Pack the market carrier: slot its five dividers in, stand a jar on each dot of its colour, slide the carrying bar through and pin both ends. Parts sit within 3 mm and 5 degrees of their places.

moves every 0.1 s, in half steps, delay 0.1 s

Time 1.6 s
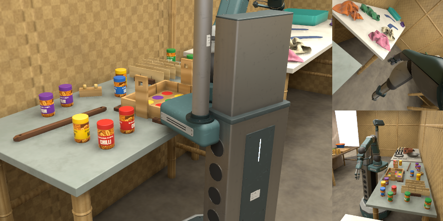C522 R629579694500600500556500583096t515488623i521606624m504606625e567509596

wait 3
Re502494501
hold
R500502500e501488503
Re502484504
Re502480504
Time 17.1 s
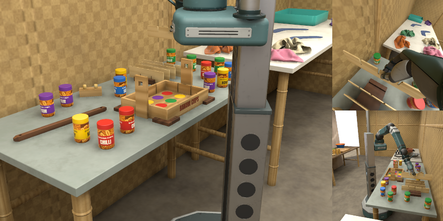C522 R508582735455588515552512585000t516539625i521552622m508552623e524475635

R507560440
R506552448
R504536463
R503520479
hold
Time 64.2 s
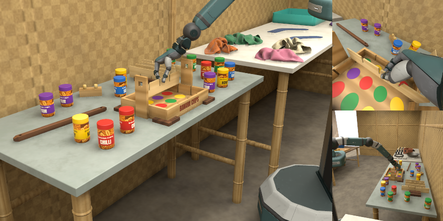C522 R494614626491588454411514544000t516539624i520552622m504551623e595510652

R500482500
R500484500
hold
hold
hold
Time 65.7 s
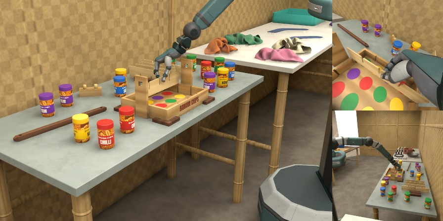C522 R494614626490588454411513544000t516539624i520552622m504551623e595510652

hold
hold
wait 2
R500504500
R500510500
hold
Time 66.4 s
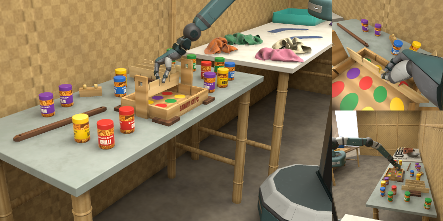C522 R494615626490588454411513544000t516539624i520552622m504551623e595511652

hold
hold
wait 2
R500508502
R500516502
R500522500
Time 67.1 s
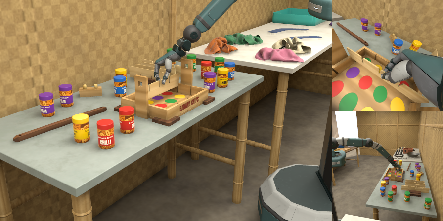C522 R494617627490588454411513544000t516539624i520552622m504551623e595513652

R500524500
R500528500
R500528500
R500524500500500498500
R500516500
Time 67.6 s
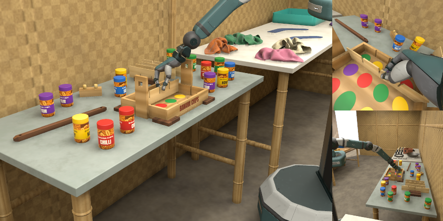C522 R494624626491589455411513544000t516539624i520552622m504551623e596522652

hold
hold
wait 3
Rt502515495i500496499m500500501
Rt500499500i500499500m500499500
Rt500498500i500502500m500502500
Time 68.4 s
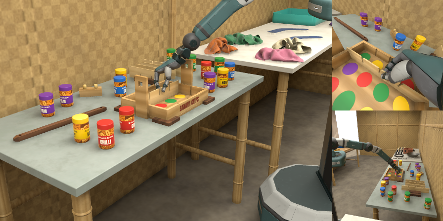C522 R494625626491589454411513544000t516538625i520553623m504553624e596523652

R500500500t500496500i500503500m500503499
R500478500t500489499i500512501m500511500
R500452502t499488500i500516502m500513502
R502428510500502500500t499492500i501510502
R506420521500504500500t499498500i501502501
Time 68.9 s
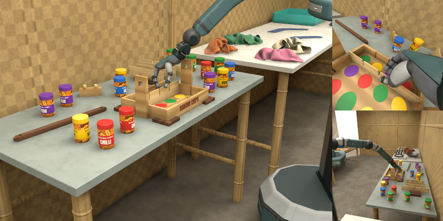C522 R494616627490589454411513544026t516526624i520568625m504565625e595512652

R512432549500508500500
R521452577498512500500i500499500
R529474597498516500500
R534488602498518500500
R540494601498518500500
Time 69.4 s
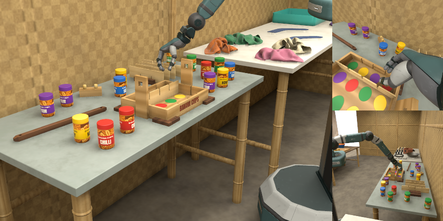C522 R500605647484588455417513555025t515527624i521567625m504567625e595492661

R545492598498518500500
R551492597498518500500
R559492593500518500500
R564494588500516502500
R570492585500516502500
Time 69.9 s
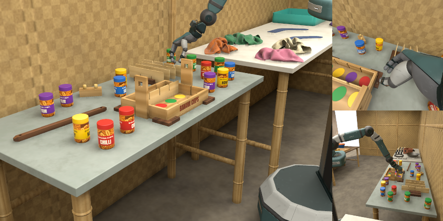C522 R514603672475587457427513567025t515527624i521567625m504567625e598481673

R576492578498518500500
R582492573498518500500
R585494569498518500500
R590494564500516500500
R593494557500516502500
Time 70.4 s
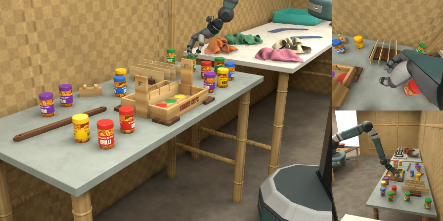C522 R536601691468586460439513578025t515527624i521567625m504567625e604471684

R596494550498518502500
R595496544498518500500
R588502538500514500500
R559518524500510500500
R531530513
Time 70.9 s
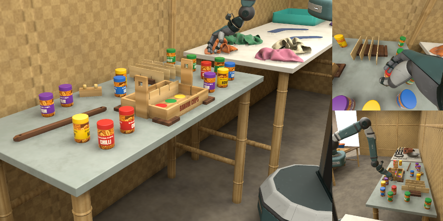C522 R558601702461585465450512586025t515527624i521567625m504567625e608467692

R511524506500502500500
hold
hold
hold
hold
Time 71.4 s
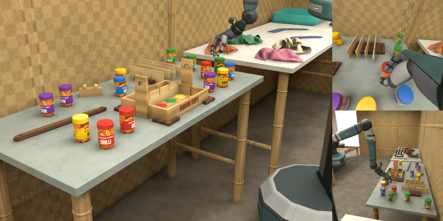C522 R560604702460585465451512586025t515527624i521567625m504567625e607470693

B500500504
B501500512
B503500522
R500500498 B504500530
B504500538
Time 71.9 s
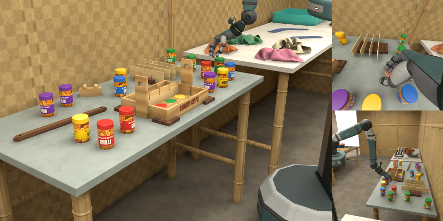C522 R557604695463585463446512583025t515527624i521567625m504567625e605470688

B505500545
B506500552
R498500498 B507500559
R498500498 B507500565
B508501571
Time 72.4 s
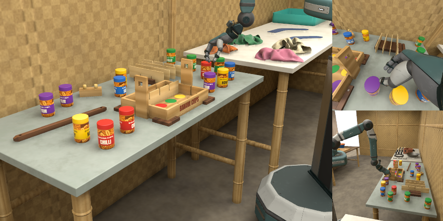C522 R550604667471585456430513571025t515527624i521567625m504567625e598470670

B508501575
B509501578
B509501580
R501500498 B510501583
B510501584
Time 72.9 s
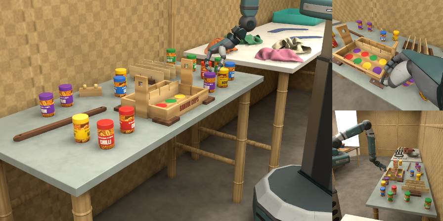C522 R551604625485585449413513547025t515527624i521567625m504567625e596470642

B509501584
B509501583
B509501581
B509501579
B509501576
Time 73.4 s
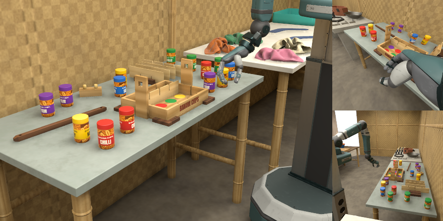C522 R565604583501585447403513519025t515527624i521567625m504567625e602470613

B508501571
B507501567
B507501561
B506501554
R498500501 B505501547
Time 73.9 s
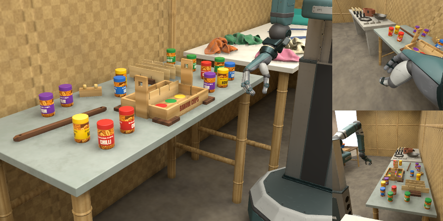C522 R584604554513585449401513495025t515527624i521567625m504567625e613470593

B504500540
B504500532
B503500524
B502500515
R498500501
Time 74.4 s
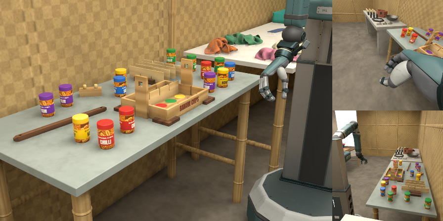C522 R594604543519585451402512484025t515527624i521567625m504567625e619470584

B503500499
B509500492
B517500485
B525500477
R497502499 B532499471
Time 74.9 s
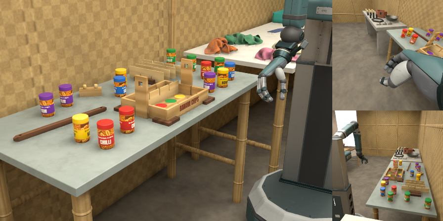C522 R588604540517585450402512487025t515527624i521567625m504567625e614470580

B539499464
B545498460
B551498456
B556498452
B560497449
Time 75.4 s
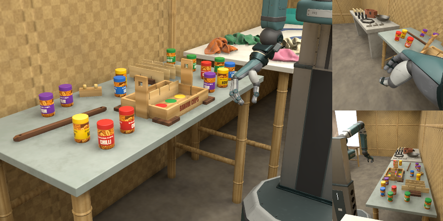C522 R559604533509585448401512502025t515527624i521567625m504567625e592470569

R498500501 B565497444
B568496443
B571496441
B572496439
B573496439
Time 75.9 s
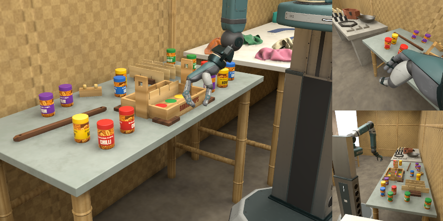C522 R517604530498585448404512523025t515527624i521567625m504567625e556470559

B573495438
B573495439
B572496442
B569496445
B566496445
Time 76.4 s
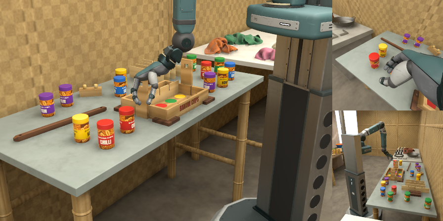C522 R472604537486585449411512545025t515527624i521567625m504567625e517470556

B563496448
B558497453
B553497458
R502498501 B547497462
B541498467
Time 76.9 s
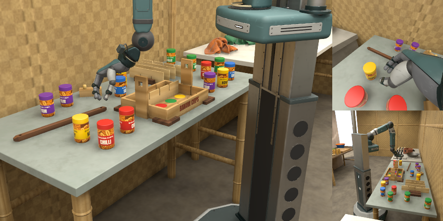C522 R439604550478585453421512560025t515527624i521567625m504567625e487470560

B535498473
B528499478
B520499484
R502498498 B513499490
hold
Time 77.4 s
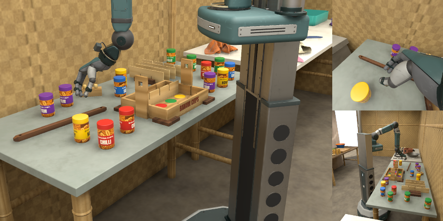C522 R425604556474585454425513565025t515527624i521567625m504567625e473470563

hold
hold
hold
hold
hold
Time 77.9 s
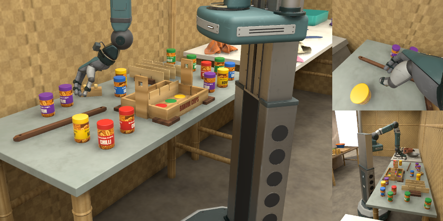C522 R425604556474585454425512565025t515527624i521567625m504567625e473470563

hold
hold
hold
R511500522500506500500
R523500548500512502500
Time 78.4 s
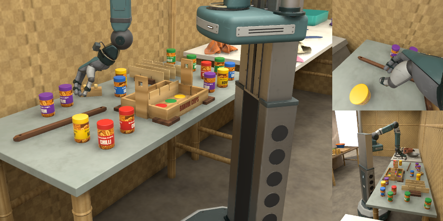C522 R426604558473585455427513567025t515527624i521567625m504567625e473470564

R535498574498520502500
R542498592498526502500
R545498600500528502500
R546500604500528502500
R548500605500530502500
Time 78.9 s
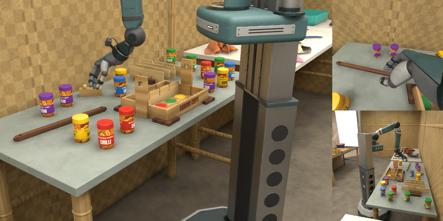C522 R436603581462584461443512581025t515527624i521567625m504567625e476469580

R548500605500530502500
R549498603500530502500
R548498605500530502500
R548498605500530502500
R548500605500530502500
